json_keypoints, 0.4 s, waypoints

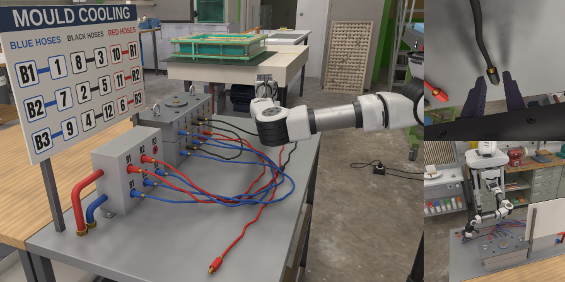R 713 -381 23, 7 -48 -87, 99 14 0, 26. Base. Camera 424 891 489, 35 -85 -38, -93 -38 -2
{"arm": {"points": [704.6, -323.1, 127.9, 690.0, -384.4, 23.2, 735.2, -378.2, 23.2]}, "base": [0.0, 0.0, 0.000]}

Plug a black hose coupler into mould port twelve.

{"arm": {"points": [704.4, -323.0, 119.0, 689.9, -384.4, 14.4, 735.1, -378.1, 14.4]}, "base": [-0.3, 0.3, 0.000]}
